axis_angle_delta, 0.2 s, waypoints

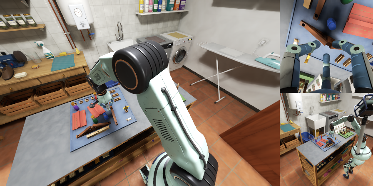R 489 183 129, 0 -1 -100, 100 -3 0, 32, tips 0 -24 146, 21 12 146, -21 12 146. Base. Camera 41 171 684, 60 -33 -73, -48 -87 0

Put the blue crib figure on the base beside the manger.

position: -0.4 3.8 -1.3; rotation: 0.79 0.22 -0.58 0.9; gripper: 3.2; thumb: 0.0 0.1 0.0; index: 0.0 0.0 0.0; middle: 0.0 0.0 0.0
base: 0.0 0.0 0.0
